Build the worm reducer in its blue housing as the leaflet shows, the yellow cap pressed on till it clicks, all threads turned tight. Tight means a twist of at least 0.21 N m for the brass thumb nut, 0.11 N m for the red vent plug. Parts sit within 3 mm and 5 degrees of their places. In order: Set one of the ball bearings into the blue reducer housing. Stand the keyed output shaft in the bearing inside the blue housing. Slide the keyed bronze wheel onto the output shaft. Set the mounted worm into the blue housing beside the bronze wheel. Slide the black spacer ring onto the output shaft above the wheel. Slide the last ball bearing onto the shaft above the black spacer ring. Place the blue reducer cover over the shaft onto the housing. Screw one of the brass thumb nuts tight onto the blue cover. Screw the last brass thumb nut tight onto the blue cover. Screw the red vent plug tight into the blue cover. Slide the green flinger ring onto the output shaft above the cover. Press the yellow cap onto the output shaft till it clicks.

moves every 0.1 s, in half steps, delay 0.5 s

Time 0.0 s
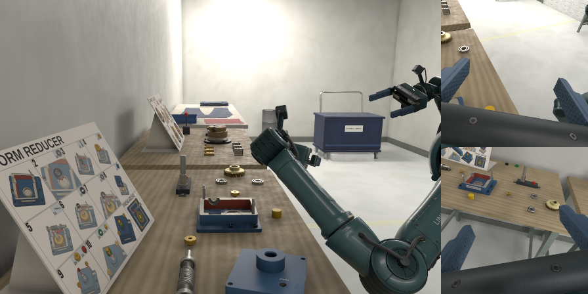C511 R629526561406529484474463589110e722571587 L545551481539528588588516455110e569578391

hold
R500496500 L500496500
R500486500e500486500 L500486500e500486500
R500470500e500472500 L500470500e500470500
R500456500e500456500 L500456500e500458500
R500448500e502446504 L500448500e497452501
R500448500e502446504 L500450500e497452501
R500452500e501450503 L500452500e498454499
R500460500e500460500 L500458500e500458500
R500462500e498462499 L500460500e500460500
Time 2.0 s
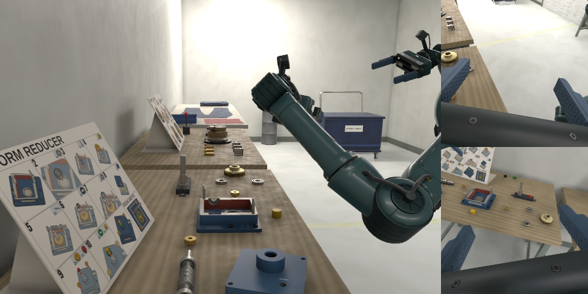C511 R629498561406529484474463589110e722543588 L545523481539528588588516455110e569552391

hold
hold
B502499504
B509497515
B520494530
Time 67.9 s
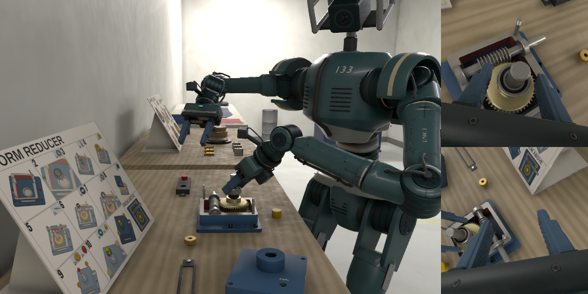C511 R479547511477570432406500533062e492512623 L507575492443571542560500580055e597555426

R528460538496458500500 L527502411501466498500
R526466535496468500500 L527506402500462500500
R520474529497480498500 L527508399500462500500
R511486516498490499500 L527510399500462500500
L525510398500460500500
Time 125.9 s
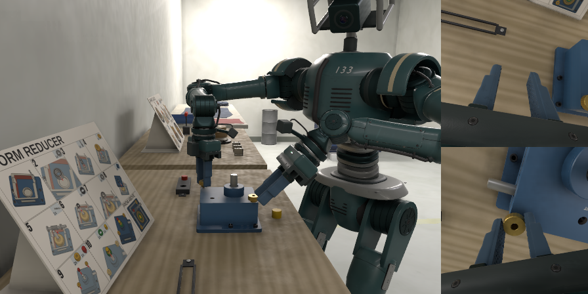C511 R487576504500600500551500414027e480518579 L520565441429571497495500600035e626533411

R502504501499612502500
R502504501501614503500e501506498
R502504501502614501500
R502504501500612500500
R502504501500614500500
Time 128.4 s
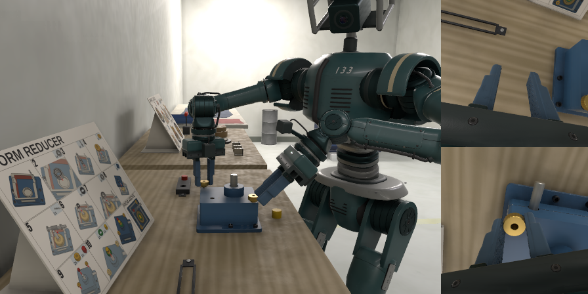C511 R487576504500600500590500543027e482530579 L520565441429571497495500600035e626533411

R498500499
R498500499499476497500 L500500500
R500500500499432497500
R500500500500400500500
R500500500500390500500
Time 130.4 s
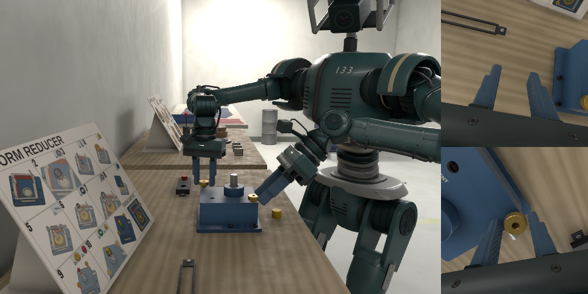C511 R487576504500600500402500520035e481524579 L520565441429571497495500600035e626533411

R500500500501388498500
R499498502501390498500
R500500500500390500500
R500500500500390500500
R500500500501388498500
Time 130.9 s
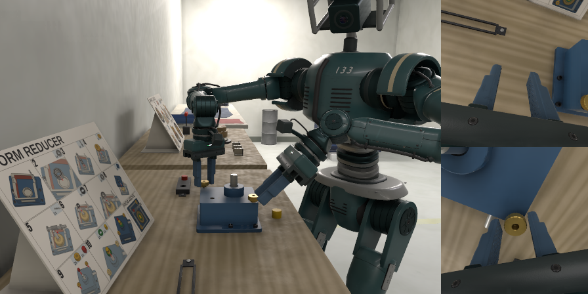C511 R488576504499600500431499428035e480522579 L520565441429571497495500600035e626533411

R500500500501388498500
R500500500500388500500
R500500500500404500500
R500500500500430500500
R500500500500458500500
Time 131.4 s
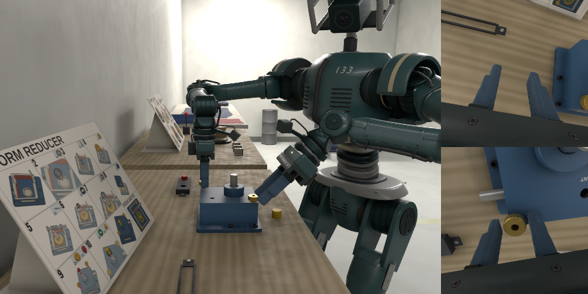C511 R487576504500600500523500403035e480519579 L520565441429571497495500600035e626533411

R500500500500480500500
hold
hold
R500500500500502500465
hold
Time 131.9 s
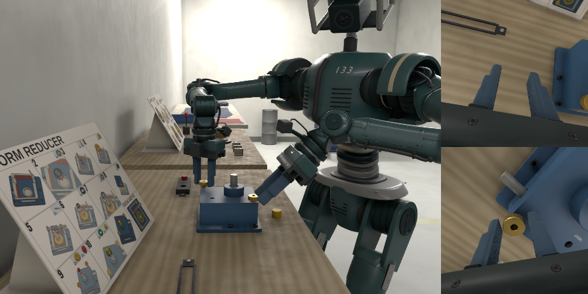C511 R488576504500600500587500450035e480518579 L520565441429571497495500600035e626533411

hold
hold
R501500498500522500500
R501500498500564500500
R501500498500594500500
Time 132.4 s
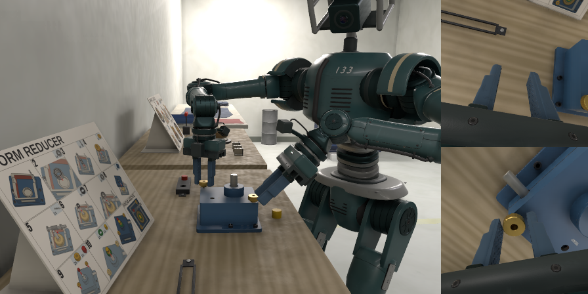C511 R487576504500600500589500454028e480518579 L520565441429571497495500600035e626533411

R501500498500606500500
R500500500500606500500
R500500500499606502500
R500500500499606502500
R500500500500606500500e500500500
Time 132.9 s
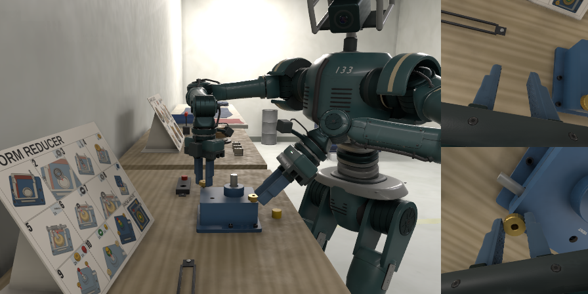C511 R487576504500600500572500430027e480518579 L520565441429571497495500600035e626533411

R500500500500606500500
R500500500499606502500
R502500501500606500500
R502500501502606501500
R502500501501608503500
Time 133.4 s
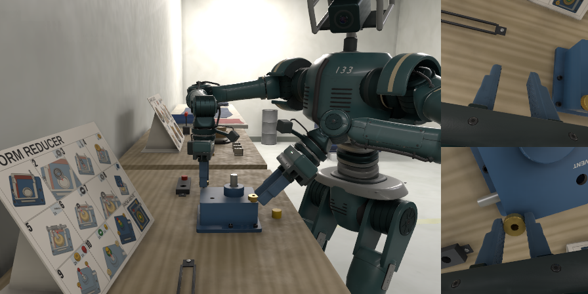C511 R487576504500600500484500401027e480520579 L520565441429571497495500600035e626533411

R502500501499606502500
R502500501500606500500
R502500501500606500500
R503500502502606501500
R503500502502606501500
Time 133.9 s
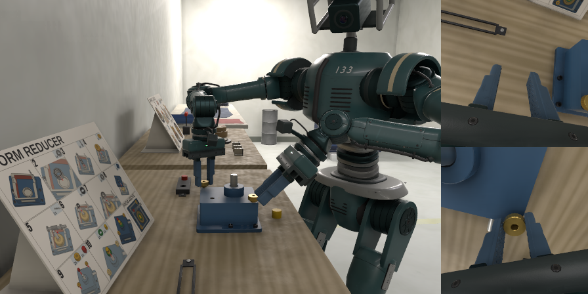C511 R487576504500600500410500456027e480521579 L520565441429571497495500600035e626533411

R503500502502606501500
R503500502502606501500e500502500
R503500502502606501500
R503500502502606501500
R503500502502606501500
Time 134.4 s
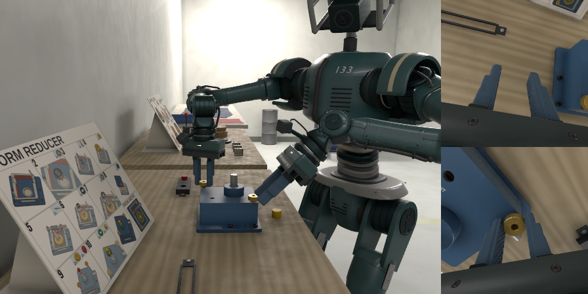C511 R487576504500600500412500548027e481524579 L520565441429571497495500600035e626533411

R504500500502606501500
R504500500502606501500
R504500500502606501500
R504500500503606499500
R504500500501606498500
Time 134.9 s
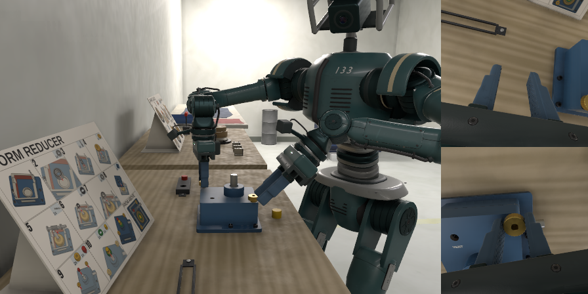C511 R487576504500600499489501599027e481526579 L520565441429571497495500600035e626533411

R504500500500582500500
R504500500501542498500
hold
hold
R503500499501498498510
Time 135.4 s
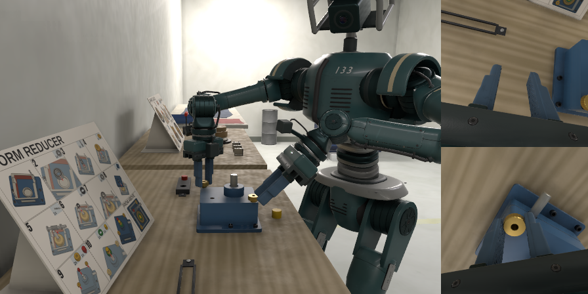C511 R487576504500600500575500566027e482529579 L520565441429571497495500600035e626533411

R503500499501498498508
hold
hold
R500500500500492500500
R500500500500456500500
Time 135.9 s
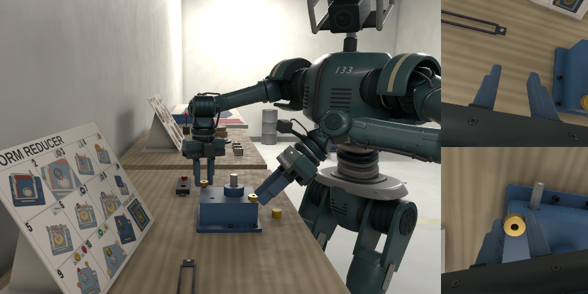C511 R487576504500600500591500542028e482530579 L520565441429571497495500600035e626533411

R500500500500416500500
R500500500498394499500
R500500500498388499500
R500500500500388500500
R500500500500388500500
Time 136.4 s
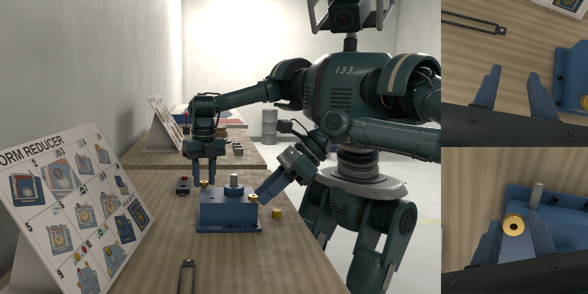C511 R487576504500600500588499547035e482530579 L520565441429571497495500600035e626533411

R500500500500390500500
R500500500500390500500
R500500500501390498500
R500500500501388498500e496482502
R500498500498388499500
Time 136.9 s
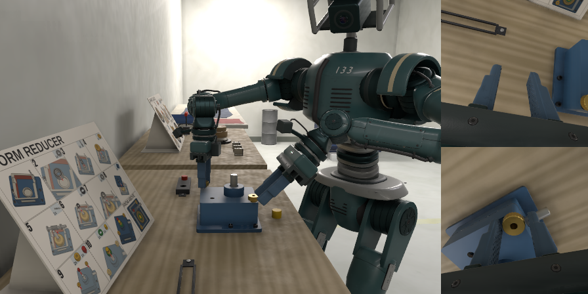C511 R487577504500600500513500599035e481528579 L520565441429571497495500600035e626533411

R500500500500390500500
R500500500500390500500
R500500500501388498500
R500500500501388498500
R498500499500390500500
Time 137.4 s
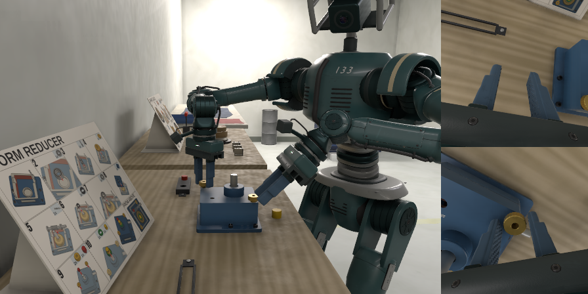C511 R487577504500600501423499564035e481525579 L520565441429571497495500600035e626533411

R500500500498390499500
R500500500499390497500
R500500500501390498500
R500500500500388500500
R500500500500388500500
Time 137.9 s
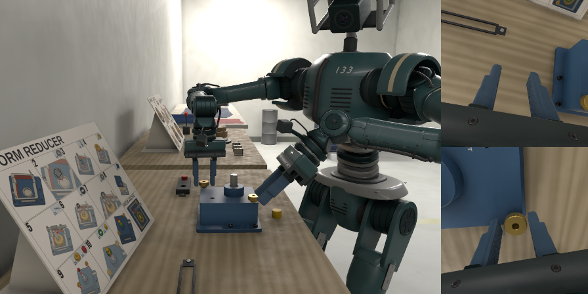C511 R487577504500600500405500470035e480522579 L520565441429571497495500600035e626533411

R499500502500390500500
R500500500501390498500
R500500500501388498500
R500500500500390500500
R500500500498394499500
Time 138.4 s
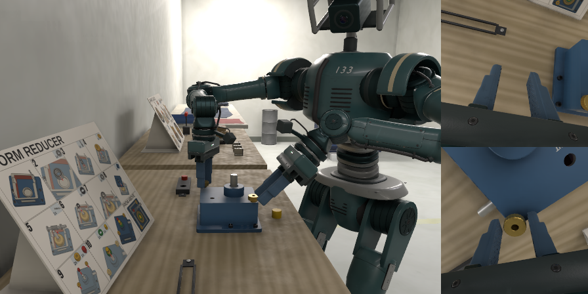C511 R488577504500600500474500404035e480520579 L520565441429571497495500600035e626533411

R500500500501414498500
R500500500501442498500
R500500500500472500500
hold
hold
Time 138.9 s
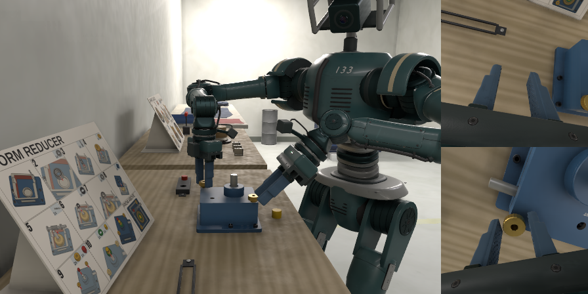C511 R488577504500600500566500425035e480519579 L520565441429571497495500600035e626533411

R500500500500500500465
hold
hold
hold
R501500498500506500500
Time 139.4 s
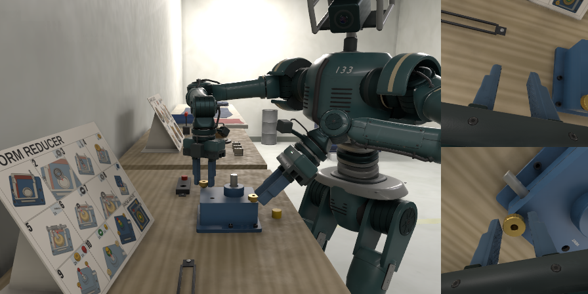C511 R487577504500600500589500454035e480518579 L520565441429571497495500600035e626533411

R501500498500542500500
R501500498500582500500e500500500
R501500498500604500500
R500500500499606502500
R500500500499606502500
R500500500500606500500
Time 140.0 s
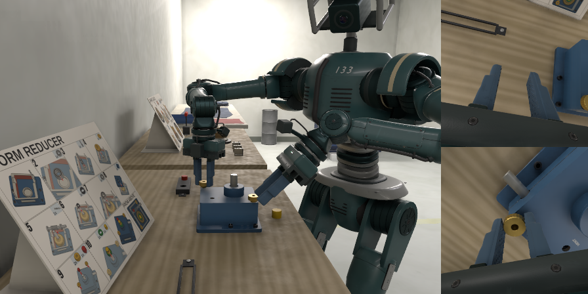C511 R487577504500600500588500452027e480518579 L520565441429571497495500600035e626533411

R500500500500606500500
R500500500502608501500
R500500500502606501500
R500500500502606501500e500500500
R501500503502606501500
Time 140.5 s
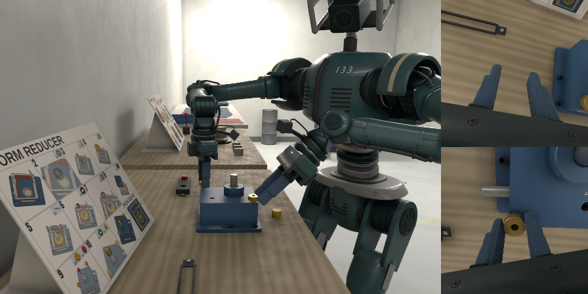C511 R487577504500600499522499403027e480519579 L520565441429571497495500600035e626533411

R501500503502606501500
R501500503502606501500
R501500503502606501500
R501500503502608501500
R503500502502608501500
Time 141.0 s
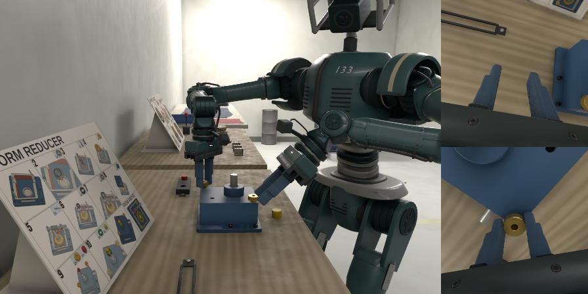C511 R487577504500600499433500426027e480521579 L520565441429571497495500600035e626533411

R503500502502606501500
R503500502502604501500
R503500502502606501500
R503500502502606501500
R503500502502606501500e500502496
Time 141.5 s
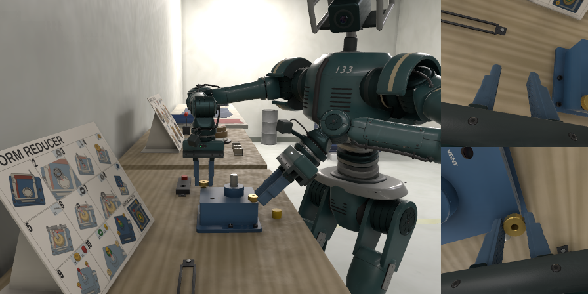C511 R487577504500600499401500512027e481523579 L520565441429571497495500600035e626533411

R503500502502606501500
R503500502503606499500
R504500500503606499500
R504500500503606499500
R504500500503606499500
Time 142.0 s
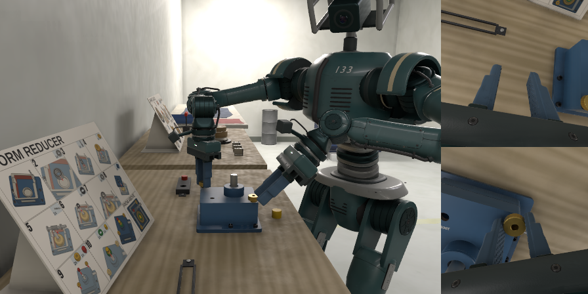C511 R487577504500600499453501588027e481526579 L520565441429571497495500600035e626533411

R504500500503606499500
R504500500501598498500
R504500500500564500500
hold
hold
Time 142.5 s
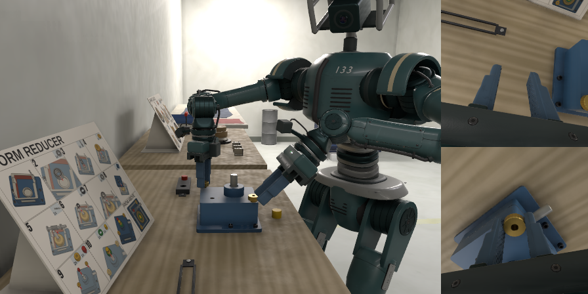C511 R487577504500600500545500589027e482528579 L520565441429571497495500600035e626533411

hold
R500500500500500500500
hold
hold
hold
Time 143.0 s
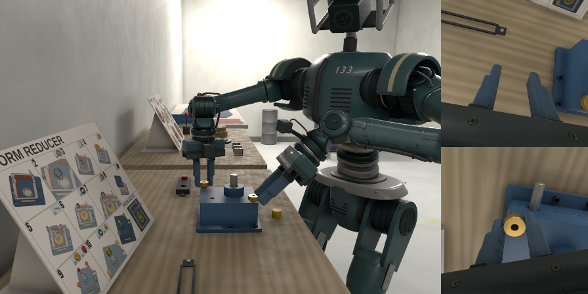C511 R487577504500600500591500542027e482530579 L520565441429571497495500600035e626533411

R500500500500500500510
R500500500500500500508
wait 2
R502500501500482500500
R503500499501440498500
R503500499501406498500
R501500498500392500500
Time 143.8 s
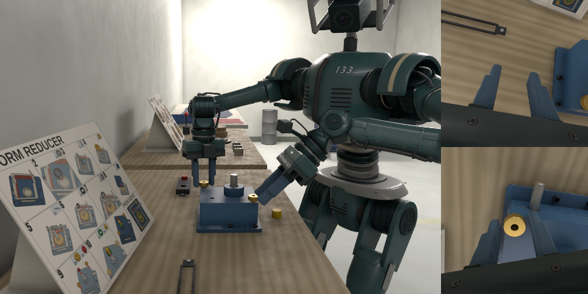C511 R487577504500600500591500542035e482530579 L520565441429571497495500600035e626533411

R500498500500390500500
R500498500500388500500
R500500500501390498500
R500500500499390497500
R500500500498390499500
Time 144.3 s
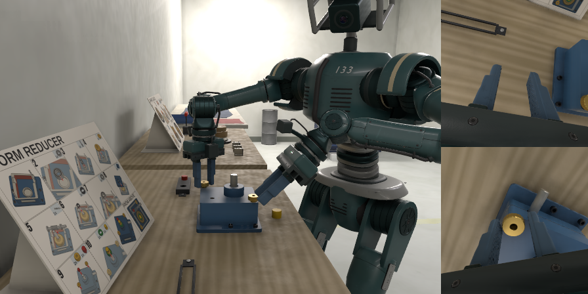C511 R487577504501600500569499572035e482529579 L520565441429571497495500600035e626533411

R500500500500390500500
R500500500500390500500
R498500499500388500500
R500500500500388500500
R500500500501388498500
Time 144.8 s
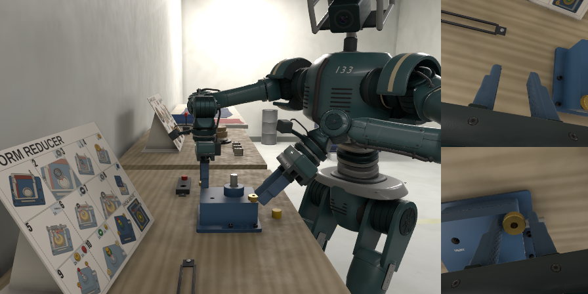C511 R488577504500600501477499597035e481526579 L520565441429571497495500600035e626533411

R500500500501390498500
R500500500499390497500
R500500500498390499500
R500500500500388500500
R500500500500388500500
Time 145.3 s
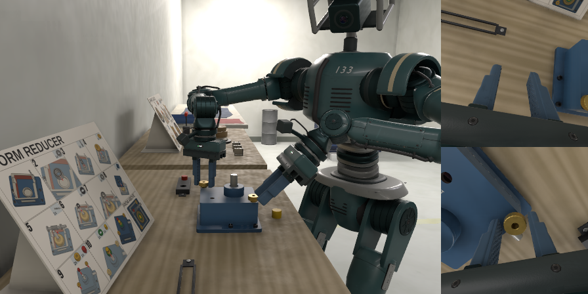C511 R487577504499600500406499533035e481524579 L520565441429571497495500600035e626533411

R500500500501388498500
R499500502501390498500
R500500500500390500500
R500500500500390500500
R500500500501390498500e498486499
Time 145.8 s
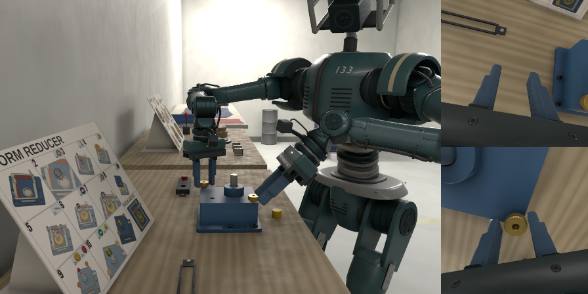C511 R488577504499600500421499439035e480522579 L520565441429571497495500600035e626533411

R498500499501388498500
R498498499498388499500
R502500501500398500500
R502500501500424500500
R501500498501452498500
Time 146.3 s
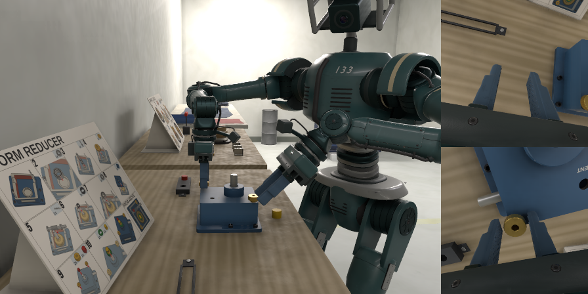C511 R488577504499600500509500400035e480520579 L520565441429571497495500600035e626533411

R498500499501478498500
hold
hold
R500500500499500502465
hold
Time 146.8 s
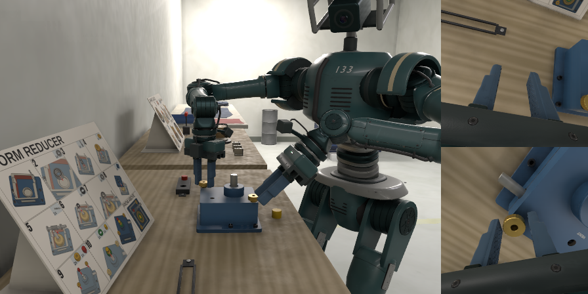C511 R488577504500600500584500445035e480518579 L520565441429571497495500600035e626533411

R500500500500500500500
hold
R503500499500516500500
R503500499500556500500
R503500499500590500500
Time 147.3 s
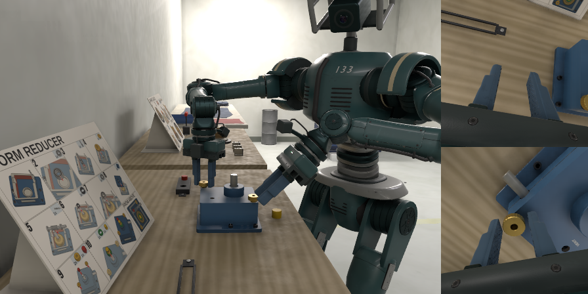C511 R487577504500600500589500454035e480518579 L520565441429571497495500600035e626533411

R502500501500604500500
R502500501500606500500
R502500501500608500500
R502500501500608500500
R502500501499606502500
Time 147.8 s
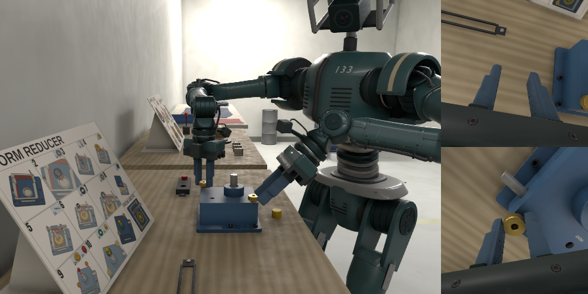C511 R487577504500600500580500440027e480518579 L520565441429571497495500600035e626533411

R502500501501606503500e500502500
R502500501500606500500
R502500501500608500500
R502500501500606500500
R502500501500606500500
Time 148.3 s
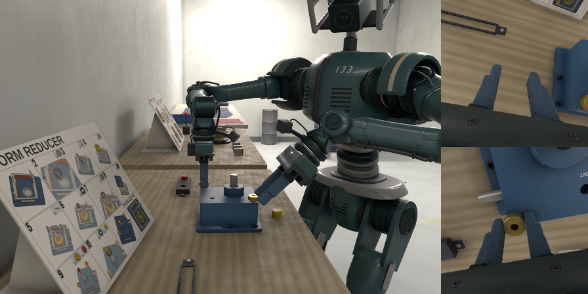C511 R487577504500600500497500400027e480520579 L520565441429571497495500600035e626533411

R502500501500606500500
R502500501502608501500
R502500501502608501500
R502500501501608503500e500502500
R503500502501606503500
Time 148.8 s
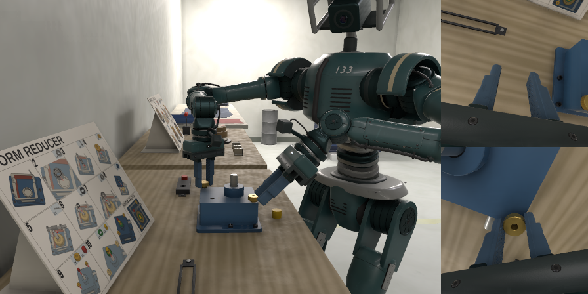C511 R487577504500600500417500444027e480522579 L520565441429571497495500600035e626533411

R503500502501606503500
R503500502502606501500
R503500502502606501500
R503500502502608501500
R503500502502606501500
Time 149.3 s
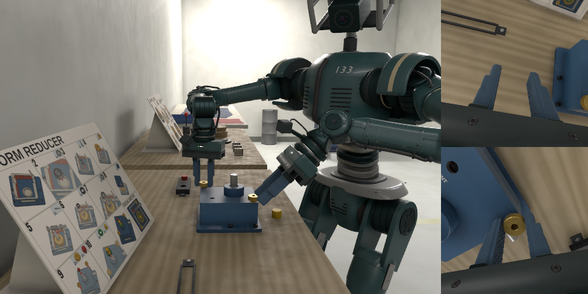C511 R487577504500600500407500536027e481524579 L520565441429571497495500600035e626533411

R504500500502606501500
R504500500502606501500
R504500500500608500500
R504500500500608500500
R504500500500606500500e502506497
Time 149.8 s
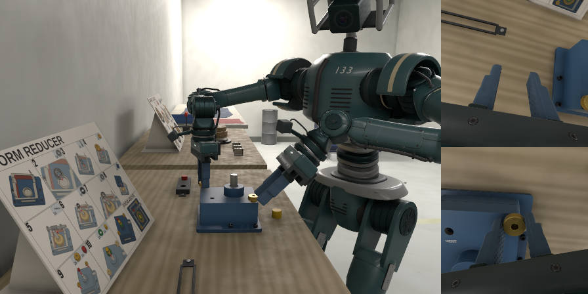C511 R487577504500600500476500597027e481526579 L520565441429571497495500600035e626533411

R504500500500590500500
R504500500500552500500
hold
hold
R500500500500500500500
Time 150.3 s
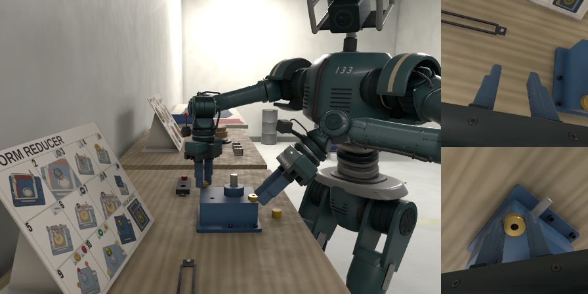C511 R487577504500600500566500575027e482530579 L520565441429571497495500600035e626533411

hold
hold
hold
R500500500500500500510
R500500500500500500508
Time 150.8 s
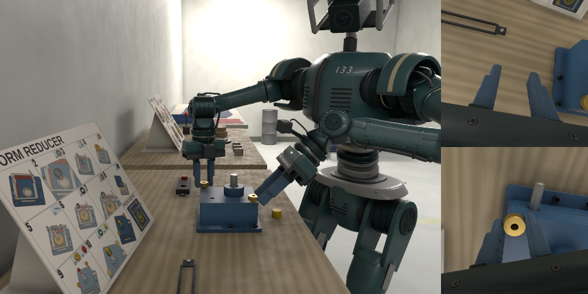C511 R487577504500600500591500542027e482530579 L520565441429571497495500600035e626533411

hold
hold
hold
R502500501500470500500
R503500499500428500500
R503500499501398498500
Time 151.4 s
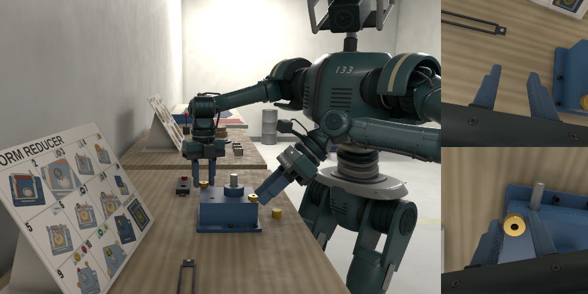C511 R487577504500600500591500542035e482530579 L520565441429571497495500600035e626533411

R500500500501392498500
R500500500500390500500
R500500500498388499500
R500500500498388499500
R498498499500388500500
R500500500500390500500
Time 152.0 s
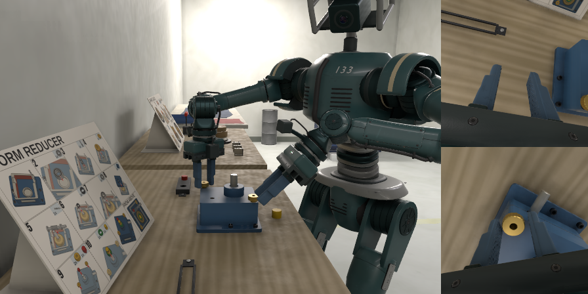C511 R488577504500600500565500576035e482529579 L520565441429571497495500600035e626533411

R500500500501390498500
R500500500501388498500
R500500500500388500500
R500500500498388499500
R500500500498390499500
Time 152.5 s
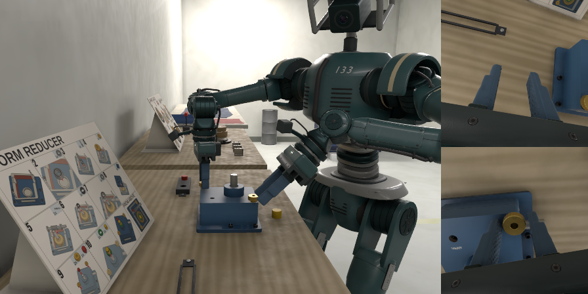C511 R487577504500600500471500596035e481526579 L520565441429571497495500600035e626533411

R500500500500390500500
R500500500500388500500
R500498500501388498500
R499500502501390498500
R500500500500390500500
